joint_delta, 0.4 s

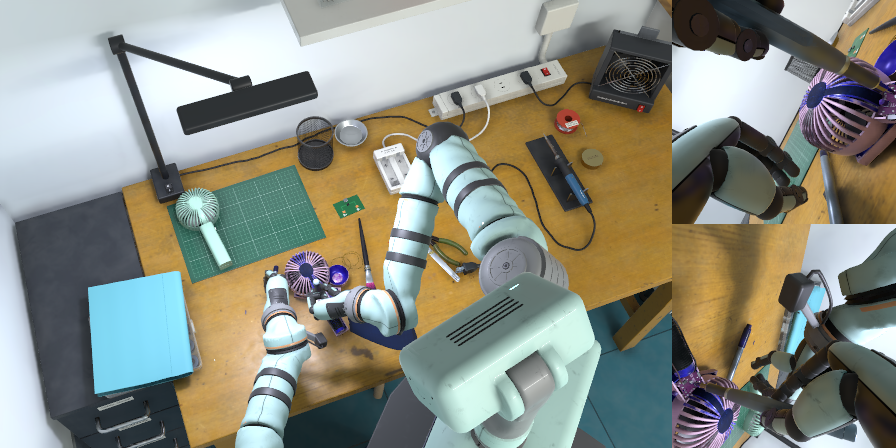R joints 60 61 -105 135 19 -105 76, 377 -231 125, 56 -59 -57, 65 75 -13, 2, tips 13 29 105, 13 49 106, 6 37 54. L joints 62 -2 -86 56 -4 -29 75, 478 -217 53, 42 -23 -88, -43 81 -41, 9, tips 12 -29 104, 17 -50 105, 4 -50 105. Torso joints 300. Camera 103 288 1460, 20 -44 -88, -91 -42 0

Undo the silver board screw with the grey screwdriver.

R497498497493493506500498t500507498i501492498m500500499 L500500500500500500500499t500500500i501500501m500500500
